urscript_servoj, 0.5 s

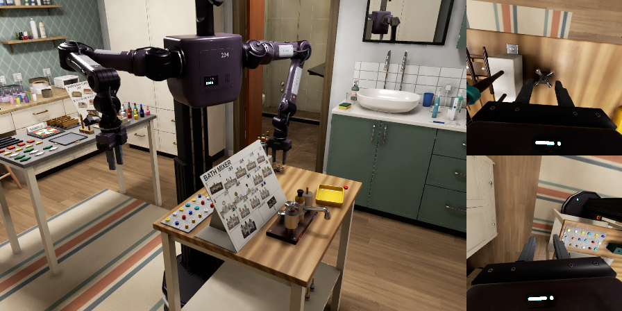R joints 78 124 -85 132 -81 2 58, 204 -468 311, 0 0 -100, -64 77 0, 36. L joints 48 93 -128 120 -12 -28 28, 111 377 61, 0 0 -100, 91 41 0, 44. Torso joints 922. Base. Camera 1337 -781 814, -75 53 -40, 58 81 -1
servoj([1.3527, 2.1723, -1.4844, 2.3024, -1.4172, 0.0270, 1.0174]) # right
rq_move(173) # right
servoj([0.8400, 1.6221, -2.2292, 2.0941, -0.2076, -0.4807, 0.4856]) # left
rq_move(152) # left
set_torso([0.922])
set_base([0.000, 0.000, 0.0000])

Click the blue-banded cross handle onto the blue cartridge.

servoj([0.8382, 1.6120, -2.2300, 2.0860, -0.2048, -0.4802, 0.4906]) # left
